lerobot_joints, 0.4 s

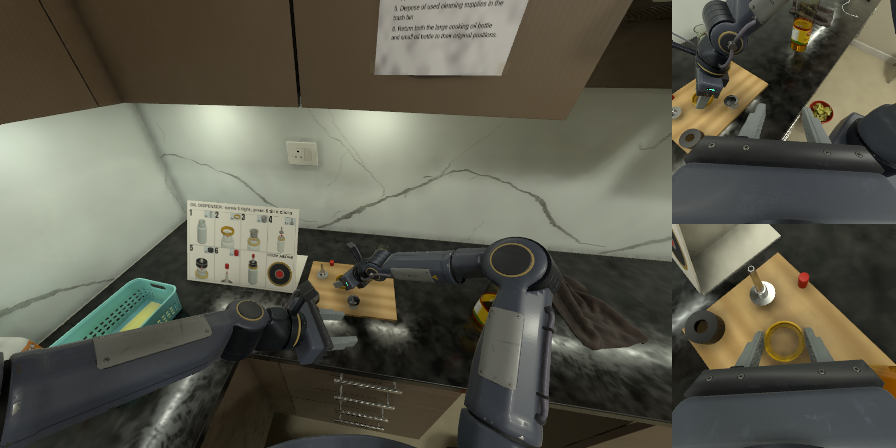R joints 13 50 30 96 120 -18 8, 594 -50 37, 45 42 -79, 68 -73 0, 57. L joints -13 1 16 136 61 20 84, 317 -31 209, 29 -76 -58, -93 -37 2, 52. Torso joints 511. Base. Camera 60 -3 680, 80 -3 -59, -4 -100 0
{"right_j1.pos": 13.2, "right_j2.pos": 49.9, "right_j3.pos": 29.9, "right_j4.pos": 96.0, "right_j5.pos": 120.4, "right_j6.pos": -18.4, "right_j7.pos": 7.8, "right_grip.pos": 52, "left_j1.pos": -13.4, "left_j2.pos": 1.2, "left_j3.pos": 16.0, "left_j4.pos": 136.5, "left_j5.pos": 61.1, "left_j6.pos": 20.4, "left_j7.pos": 83.5, "left_grip.pos": 48, "t1.pos": 510.7, "forward.pos": 0.0, "left.pos": 0.0, "turn_left.pos": 0.0}

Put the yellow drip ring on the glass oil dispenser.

{"right_j1.pos": 20.6, "right_j2.pos": 40.4, "right_j3.pos": 38.9, "right_j4.pos": 102.6, "right_j5.pos": 126.1, "right_j6.pos": -23.6, "right_j7.pos": 3.4, "right_grip.pos": 49, "left_j1.pos": -13.4, "left_j2.pos": 1.2, "left_j3.pos": 16.0, "left_j4.pos": 136.5, "left_j5.pos": 61.1, "left_j6.pos": 20.3, "left_j7.pos": 83.6, "left_grip.pos": 48, "t1.pos": 510.8, "forward.pos": 0.0, "left.pos": 0.1, "turn_left.pos": 0.0}
